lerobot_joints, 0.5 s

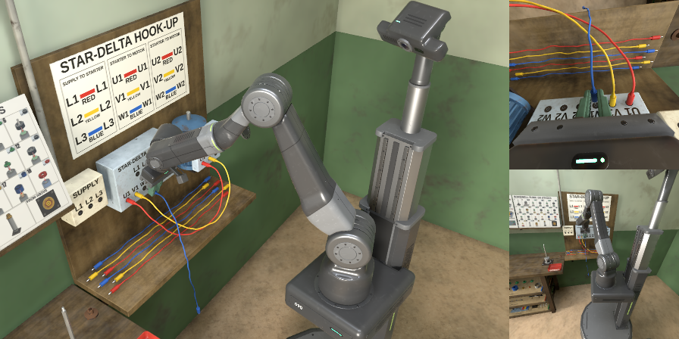R joints 64 39 78 -9 42 23, 248 -593 974, 6 -37 -93, 99 15 0, 11. Torso joints 437. Base. Camera 939 465 1903, -60 -56 -57, -68 73 0
{"j1.pos": 64.1, "j2.pos": 39.1, "j3.pos": 78.1, "j4.pos": -9.4, "j5.pos": 42.1, "j6.pos": 22.8, "grip.pos": 10, "t1.pos": 437.1, "forward.pos": 0.0, "left.pos": 0.0, "turn_left.pos": 0.0}

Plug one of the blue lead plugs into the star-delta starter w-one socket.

{"j1.pos": 64.8, "j2.pos": 41.3, "j3.pos": 74.2, "j4.pos": -8.2, "j5.pos": 43.3, "j6.pos": 20.8, "grip.pos": 0, "t1.pos": 437.1, "forward.pos": 0.0, "left.pos": 0.0, "turn_left.pos": 0.0}
